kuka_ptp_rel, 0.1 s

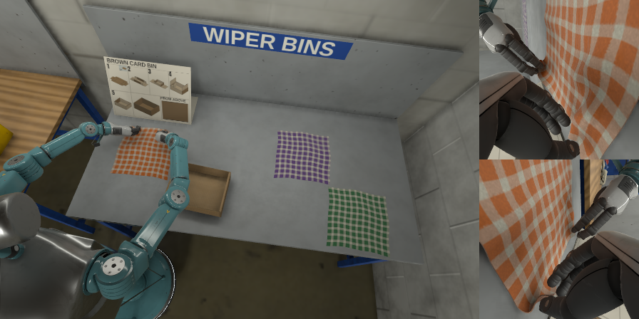R joints 71 15 -61 41 99 -39 -109, 722 -103 853, 68 5 -73, -5 100 3, 13, tips 16 33 125, 21 62 125, 4 60 126. L joints 73 16 -74 44 107 -28 -105, 723 86 847, 71 -4 -71, 0 100 -5, 19, tips 15 -30 124, 21 -64 125, 4 -64 125. Torso joints 282. Base. Camera 110 -547 1978, 44 5 -90, 20 -98 5

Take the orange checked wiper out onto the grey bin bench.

R: PTP_REL {A1 -0.58, A2 0.20, A3 0.66, A4 0.42, A5 0.10, A6 1.30, A7 -1.30}
R: GRIP(23.5)
R: SET_index({index_x 0.0, index_y 1.0, index_z 0.1})
L: PTP_REL {A1 -0.56, A2 0.03, A3 1.19, A4 -0.18, A5 0.33, A6 0.60, A7 -2.23}
L: GRIP(29.0)
L: SET_thumb({thumb_x 0.0, thumb_y 1.4, thumb_z -0.1})
L: SET_index({index_x 0.0, index_y -1.1, index_z 0.0})
L: SET_middle({middle_x 0.0, middle_y -1.2, middle_z -0.1})
